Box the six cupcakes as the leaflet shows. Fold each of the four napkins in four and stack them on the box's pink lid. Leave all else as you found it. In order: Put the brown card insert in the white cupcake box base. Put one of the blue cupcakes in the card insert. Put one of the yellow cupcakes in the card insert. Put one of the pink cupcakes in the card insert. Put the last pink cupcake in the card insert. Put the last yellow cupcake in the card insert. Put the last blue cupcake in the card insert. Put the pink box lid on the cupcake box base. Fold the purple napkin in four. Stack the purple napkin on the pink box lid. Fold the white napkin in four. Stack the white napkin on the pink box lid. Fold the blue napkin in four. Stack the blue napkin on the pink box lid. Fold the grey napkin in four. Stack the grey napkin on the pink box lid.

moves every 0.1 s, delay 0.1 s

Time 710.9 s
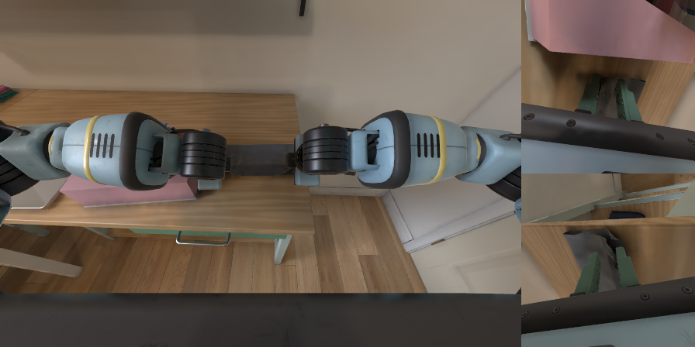C552 R525598330500582557500557418024e602549289 L465598327481581556500443582023e400546292 E500552

R500497493 L500498493
R500497493 L500497493
R500496494 L500496493
R500495494 L500496494
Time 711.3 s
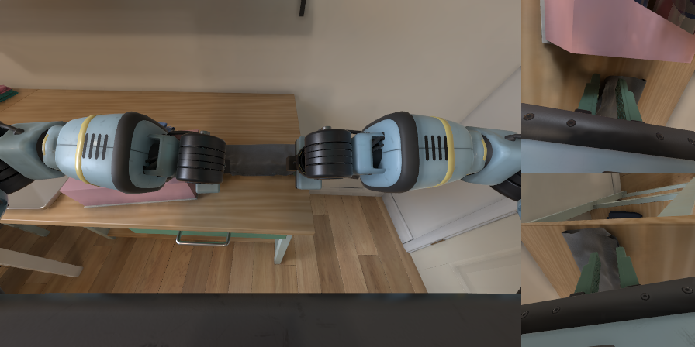C552 R526597327500582557500557418024e602548289 L465596324481581556500443582023e399545292 E500552

R500495494 L500495495
R500495495 L500495495
R500495495 L500494495
R500495495 L500494495
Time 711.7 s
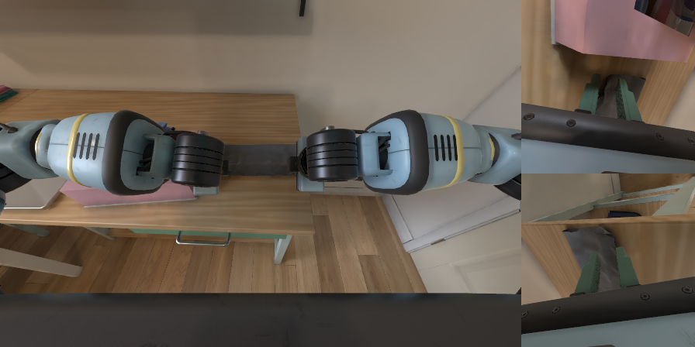C552 R526594325500582557500557418024e603547289 L465594322481581556500443582023e399545292 E500552

R500495495 L500495496
R500495496 L500496497
R500496498 L500497498
R500498499 L500498498
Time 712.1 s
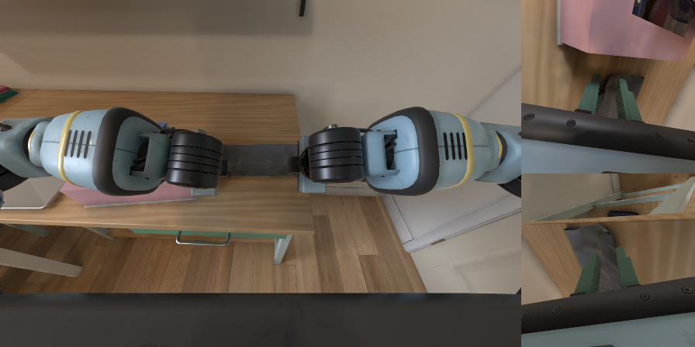C552 R526592323500582557500557418024e603546289 L465592320481581556500443582023e399544292 E500552

hold
hold
hold
R499499499499501501540 L501498501499501500540
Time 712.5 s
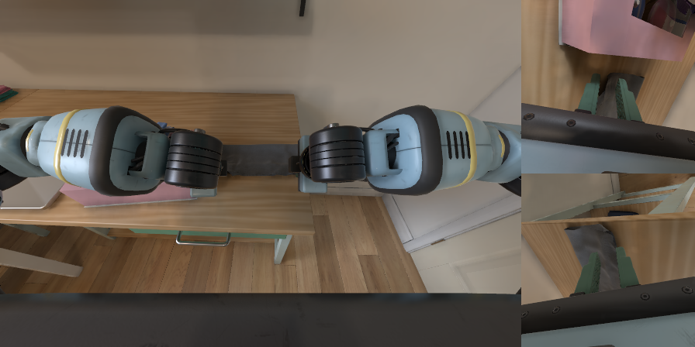C552 R526592323500582557500557418024e603546289 L465592320481581556500443582023e399544292 E500552

R499497498498502502540 L502496501498503499540
R500494497496505504534 L504493502495506499540
R501491497495507506500 L506490502493509499500
R500489496494509508500 L507487503491511499500
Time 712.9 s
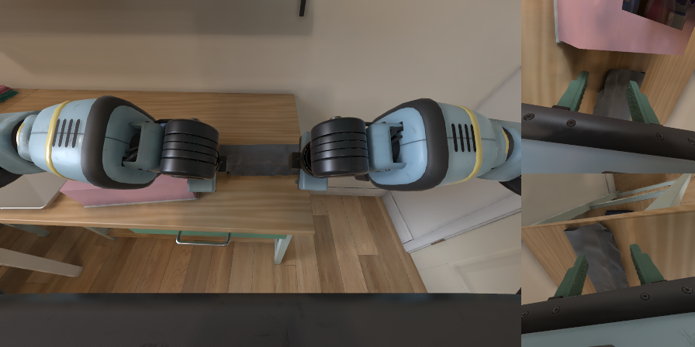C552 R525589321499585553491552415066e603546289 L467589320486584552507449586066e398542291 E500552

R500488495492511510500 L508486503490512499500
R499489495492511510500 L508485503489512498500
R498490496492511510500 L508487504489512498500
R497491497492511509500e500497500 L508489506490512499500
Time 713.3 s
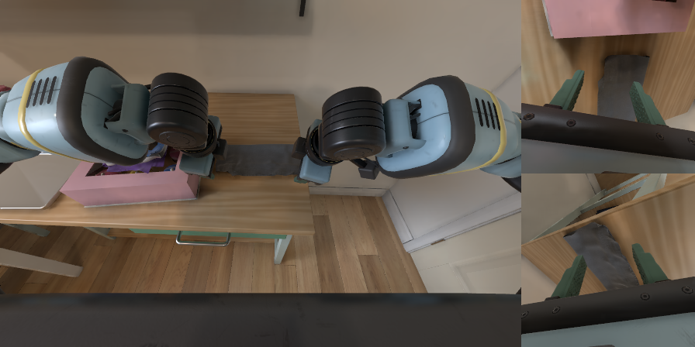C552 R525584319494590543470539413066e604545288 L470583322496592539522463590066e397538290 E500552

R495492498493511509500e499497501 L509491507490513499500e504493501
R494493499495513508500 L509492507491514500500
R494494500497515506500 L508494508493515500500
R493496501498515505500 L508497510494515500500
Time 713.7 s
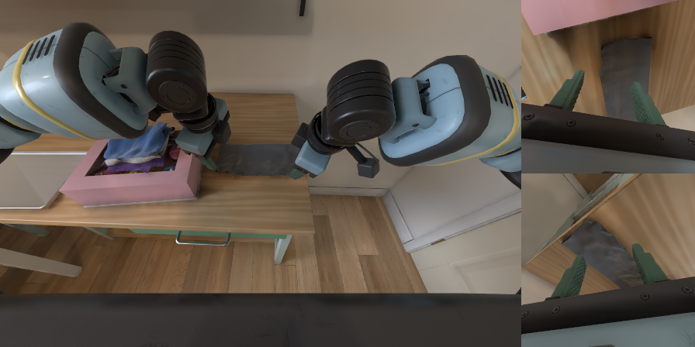C552 R523581319491592537449528419066e603544289 L474579325503596526541475588066e399536291 E500552

R491497502498515506500 L507498511495515500500
R490498503497515506500 L508499511495515501500
R490499503497515506500 L509500512494515501500
R490499502498515506500 L508500512494515500500
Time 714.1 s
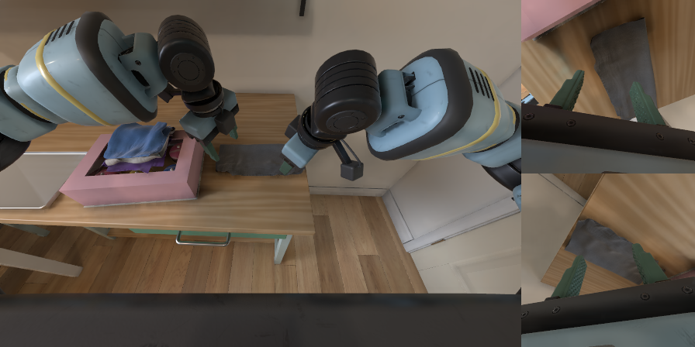C552 R518580320491593536429520432066e598545292 L478578330507598516560483578066e404537293 E500552

R490499503498515506500 L508500512494515500500
R490499503497515506500 L508500511494515501500
R490499503497515505500 L508500512494515501500
R490500503498515505500 L508499512494515500500
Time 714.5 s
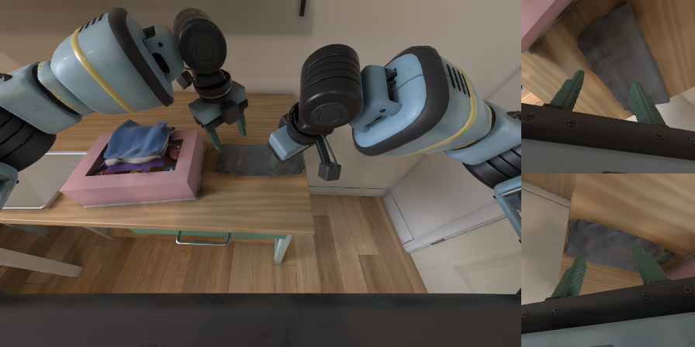C552 R514579321492593535414511450066e593547294 L481578336508600505576491564066e411537296 E500552

R490500503498515506500e491500503 L507499511495515500500
R491500504498515506500 L508500511495516500500
R491501504498515505500 L508500511494516500500
R491503505499512504500 L508502511494515501500
